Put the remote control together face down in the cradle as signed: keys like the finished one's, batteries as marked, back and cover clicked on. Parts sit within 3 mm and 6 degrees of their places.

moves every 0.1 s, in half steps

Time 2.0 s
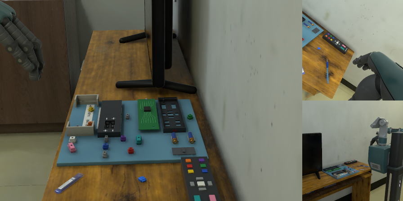C523 R440553407500600500600500506096t515488623i521606624m504606625r487607622l472604602e340507375

R499500502
R499496502
R499484502e498488499
R500468503e498470499
R500456503e500460500
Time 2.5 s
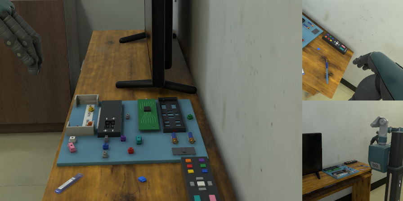C523 R441550407500600500600500506096t515488623i521606624m504606625r487607622l472604602e339504375

R498446503e500460500
R499450502e498460499
R499452502e500460497
R499458502e500458497
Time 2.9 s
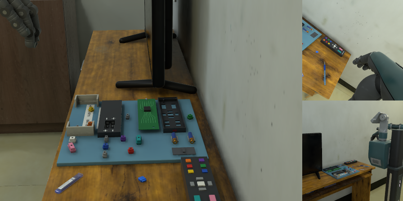C523 R440539407499600500600501506096t515488623i521606624m504606625r487607622l472604602e340495375

R500454503e498456499
R499456504e500458500
R499456504e498462499
R499460502e498464499
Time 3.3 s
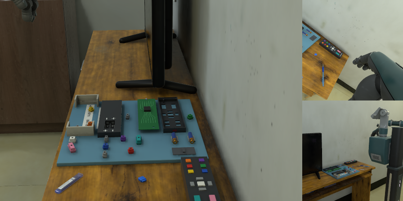C523 R441530407500600500600500506096t515488623i521606624m504606625r487607622l472604602e340486375

R499462502e498464499
R499460502e500464497
R499464502e500462497
R499476502e500468497
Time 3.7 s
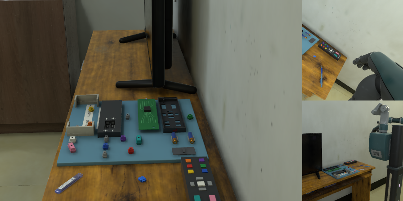C523 R441522407499600500600501506096t515488623i521606624m504606625r487607622l472604602e340477375

hold
hold
hold
hold
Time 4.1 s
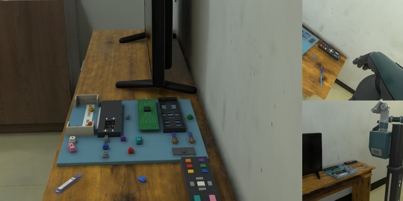C523 R440521407499600500600501506096t515488623i521606624m504606625r487607622l472604602e340475375

hold
B501499502
B507497513
R500498503 B517492532
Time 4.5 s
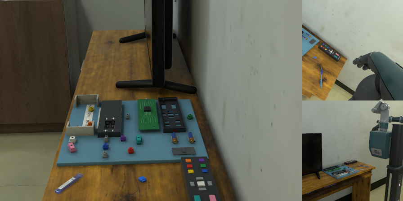C523 R443521408500600500600500508096t515488623i521606624m504606625r487607622l472604602e342475374

B528488550
B533486559
B534486559
B528488551
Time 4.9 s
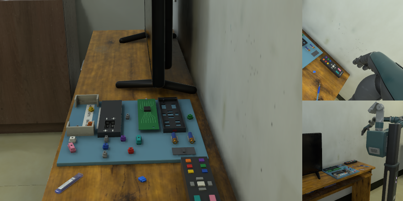C523 R470522422499600500597501525096t515488623i521606624m504606625r487607622l472604602e372475372

B519491535
B508497515
hold
hold
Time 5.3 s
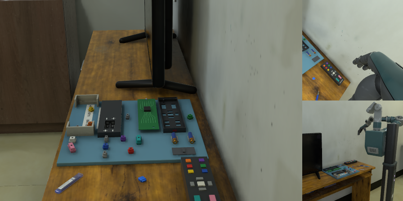C523 R475521427499600500596501529096t515488623i521606624m504606625r487607622l472604602e384475372

hold
hold
hold
hold
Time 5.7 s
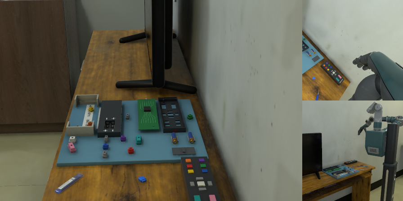C523 R475521426499600500596501529096t515488623i521606624m504606625r487607622l472604602e384475372

hold
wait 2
R499500502
R500504500502502501500
R501512498502502504500e509516491
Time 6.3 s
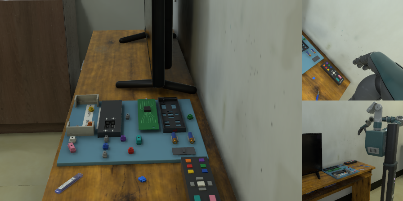C523 R475522426499600500596501528096t515488623i521606624m504606625r487607622l472604602e385475372

R504524498504504505500e515526486
R507536497505508506500e521536483
R508546499506510509500e528544481
R509556501506510512500e535552481
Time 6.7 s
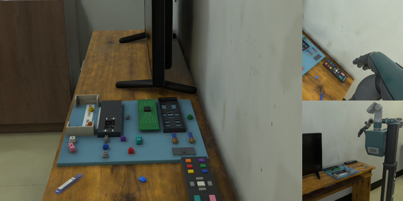C523 R477529425494600504597505524096t515488623i521606624m504606625r487607622l472604602e389482369

R509564504507510515500e541560480
R510574510506512516500e549564483
R512582518506512516500e558574487
R511590530505512518500e560576491
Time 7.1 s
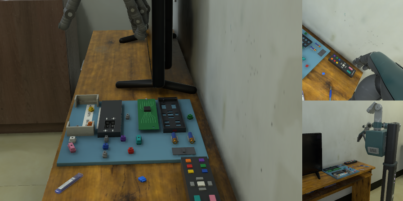C523 R479544427483598510598515516096t515488623i521606624m504606625r487607622l472604602e399495365

R511594540503512517500e569582499
R509596550500512517500e574586505
R508594562499510516500
R503594573495508514500
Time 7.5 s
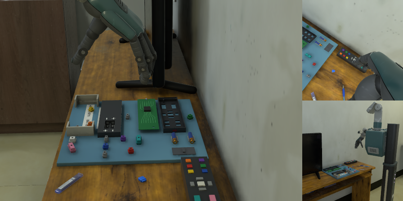C523 R481564437472595513596527509096t515488623i521606624m504606625r487607622l472604602e415513367

R502590582495506511500e583580538
R497582591493504507500e583572548
R496572597491504503500e584566558
R492566602488504499500e582562564
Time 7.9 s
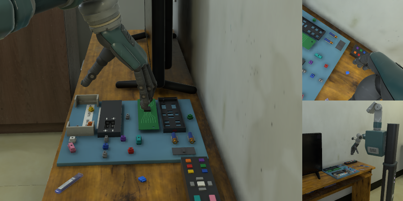C523 R480582455466594509594534503096t515488623i521606624m504606625r487607622l472604602e433530377

R491556604489502495500e577554571
R486546605491500491500e572548579
R484536603492500487500e565542582
R482526599494498484500e558532582
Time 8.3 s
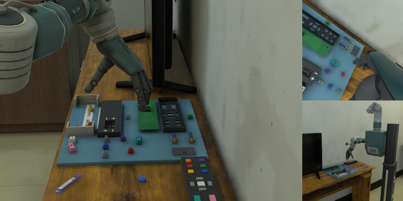C523 R478592476471596502596529500096t515488623i521606624m504606625r487607622l472604602e448540394

R481518594495498482500e550526582
R480512588497498481500e544520580
R480508581497498481500e538518578
R480502574499498480500e533510572
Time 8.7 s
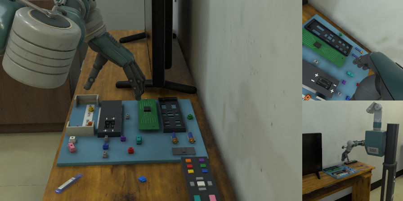C523 R476595493483599499599517501096t515488623i521606624m504606625r487607622l472604602e458545412

R480500564501498484500e525506562
R482496553503498485500e519502550
R486498541502498487500e513502541
R487496532502498490500e510502531
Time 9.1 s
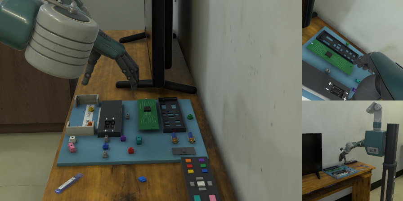C523 R472595506496600500600504503096t515488623i521606624m504606625r487607622l472604602e462546423

R490498522502498494500e506502519
R493498510
hold
hold
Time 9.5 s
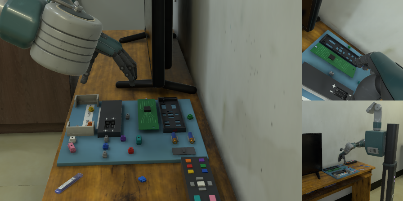C523 R471595509499600501600501504096t515488623i521606624m504606625r487607622l472604602e463546426

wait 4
R496500502
hold
hold
hold
Rt500505501i500495501m500495500r500495500l500497502
Rt500510501i500490501m500489500r500489500l500492504
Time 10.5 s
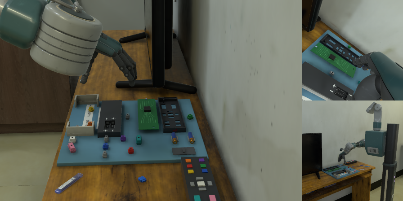C523 R471595509499600501600501504096t515489623i521604625m504605625r487605622l472604603e463546426

Rt500511501i500488501m500488500r500488500l500491504
Rt500513500i500488500m500488500r500488500l501492504
Rt500506501i500498500m500499500r500495500
Rt501524500i500489501m500494500r500495500l500495502
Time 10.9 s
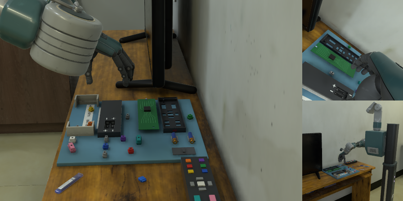C523 R471595509499600501600501504072t515504625i521590626m504592625r488591622l472594607e463546426

Rt500502500i500498500m500496500
Rt500513499i500493500m500495500l500498501
Rt499491499i500502499m500499500
hold
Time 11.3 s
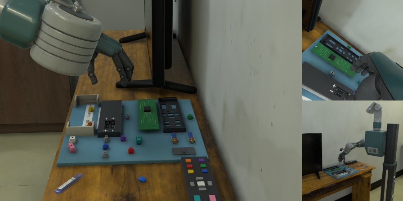C523 R471595509499600501600501504057t515514625i521585626m504588625r488588622l472591609e463546426

hold
hold
hold
hold
R498504503
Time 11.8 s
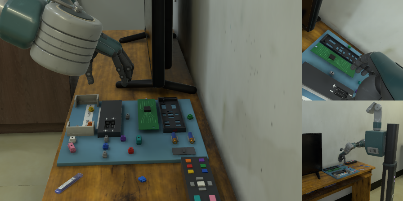C523 R471595509499600501600501504066t514506624i521587625m504588625r488588622l472590609e463546426

R498516503498500499500
R496528502
R497532500498500499500
R497532500
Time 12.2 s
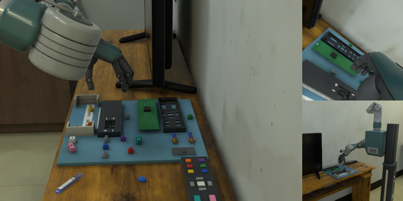C523 R471600509499600500600501504066t514506624i521587625m504588625r488588622l472590609e462548427

R499532502498500499500
R499532502
R499530502
R497532500e496508502
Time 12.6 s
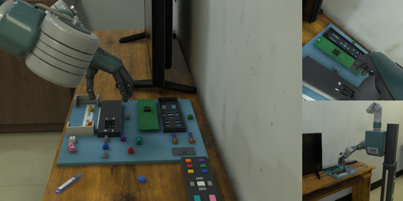C523 R471607509499600499600501504066t514506624i521587625m504588625r488588622l472590609e461552427

R498532503
R498530503
R497532500
R497530500
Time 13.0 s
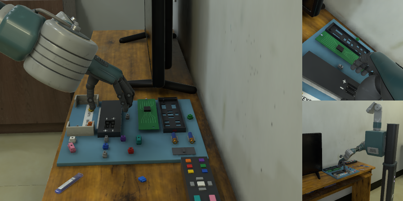C523 R471614509500600499600500504066t514506624i521587625m504588625r488588622l472590609e460554427

R497532500
R499530502
R499530502
R499524502
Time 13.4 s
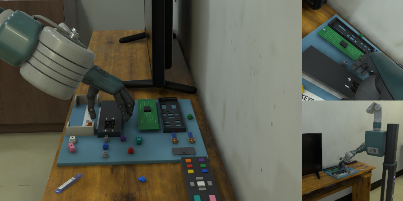C523 R471620509499600499600501504066t514506624i521587625m504588625r488588622l472590609e458557428

hold
R498502499
Re503492502
hold
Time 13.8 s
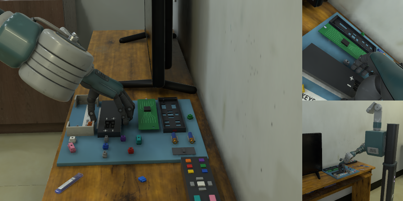C523 R471622509500600499600500504066t514506624i521587625m504588625r488588622l472590609e458557428

hold
hold
Rt501506500i500495500m500495500r500495500l500496500
hold
Ri500495500m500495500r500495500l500496500
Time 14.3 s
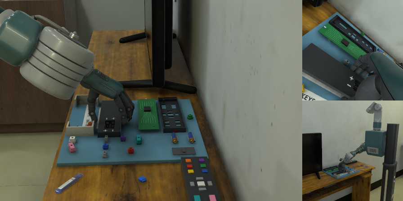C523 R471622509500600499600500504059t515510624i521584625m504584625r488585622l473586609e458557428

Rt500504500i500495500m500495500r500495500l500495500
Rt500504500i500495500m500495500r500495500l500495500
Rt500499500i500499500m500495500r500495500l500495500
Rt500502500i500499500m500500499r500495500l500496500
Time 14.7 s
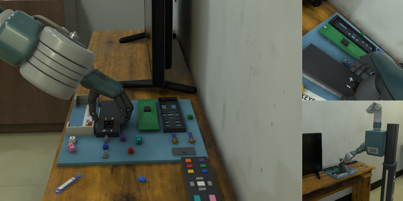C523 R471622509500600499600500504054t515511624i521580625m504580626r488579622l472581609e458557428

Rt500508500i500498500r500497500
Rt500514499i500495500m500499500r500499500
Rt500513499i500495500m500498500r500498499
R500490500i500493499m500496500l500498500
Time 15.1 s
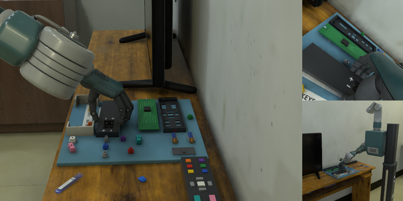C523 R471622509500600499600500504052t516513624i521580626m504580625r487579622l472578609e458557428

R508470496i500492499
R511464495
R505476496i500493499
hold
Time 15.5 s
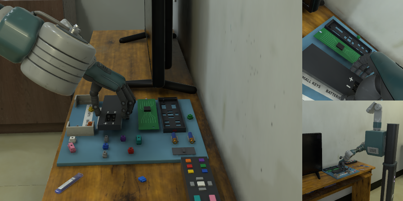C523 R473617508500600499600500504052t516513625i521579625m504579625r487579621l472576609e459554426

hold
hold
R500510503501496498500
R503522507503494500500
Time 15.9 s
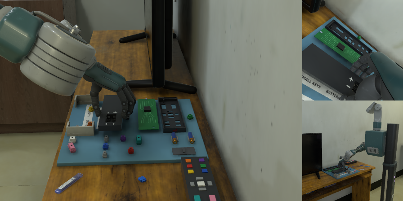C523 R473618508500600500600500506052t516513625i521579625m504579625r487579621l472576609e459554426

R502526504503494500500
R499522502
R497512500
hold
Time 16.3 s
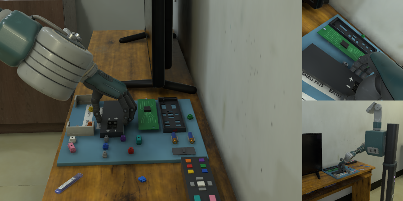C523 R473622509500600501600500508052t516513625i521579625m504579625r487579621l472576609e458556426

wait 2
Rt499506500i500497500m500498500r500499500
Rt499500500i500499500m500499500r500499500
Rt500499500i500501500m500501500r500501500l500501500
Rt500499500i500502500m500502500r500502500l500502500
Rt500499500i500503500m500503500r500503500l500503500
Rt500498500i500503500m500503500r500503500l500504500
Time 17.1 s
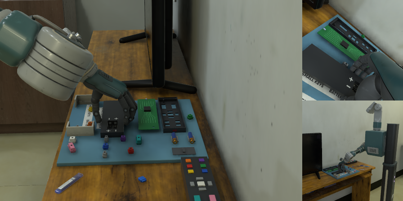C523 R473622509500600501600500508057t515510625i521582625m504582625r487581621l472579609e458556426

Rt500495500i500506500m500506500r500507500l500510500
Rt500496500l500510500
hold
hold
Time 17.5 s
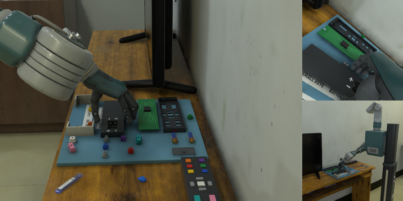C523 R473622509500600501600500508066t515506625i521587625m504587625r487587621l472590609e458556426

R499486502
R499460502e511480495
R504448505500490500500e516466491
R512454511500470500500
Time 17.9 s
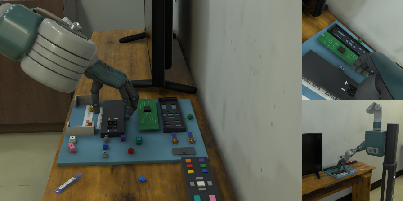C523 R474614509500600501599500513066t515506625i521587625m504587625r487587621l472589609e460553425

R519470515500456500500
R522482518500454500500
R517492514500464500500
hold
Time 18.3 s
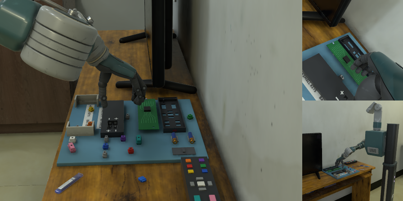C523 R478611512499600500592501540066t515506625i521587625m504587625r487587621l472589609e461546421

R500498503
R498498503500500500500
hold
R497500500
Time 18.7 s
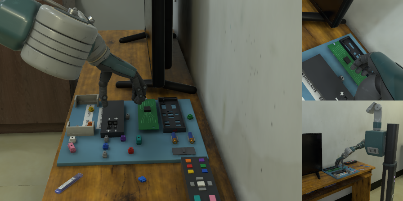C523 R478611512499600500591501540066t515506625i521587625m504587625r487587621l472589609e461546421

Ri500501500m500499500
Rt500496500i499506501m500489498r500494499l500499500
Rt499489500i496512500m501466480r501473490l503481501
Rt500485499i495515499m502461462r502455467l506456488
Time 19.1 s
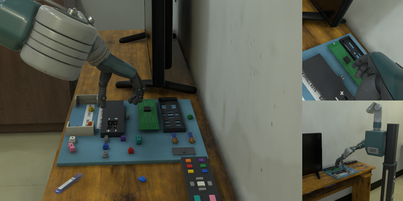C523 R478611512499600500591501540066t515498625i519597626m505562613r488568615l474576611e461546420

Rt500486498i495511498m502472458r502462453l507453464
Rr502482462l503473452
Rt500497499r501497481l501494465
Rm500499494
